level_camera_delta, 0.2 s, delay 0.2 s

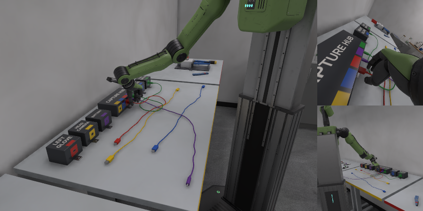R -136 475 1106, 1 100 10, 45 -9 89, 26, tips 15 26 124, 24 67 125, 6 67 125, -10 40 66. Base. Camera 517, 0 41 91, 100 1 0

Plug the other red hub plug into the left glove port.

R501481500502497501503t500499500i500502500m500502500r500500499
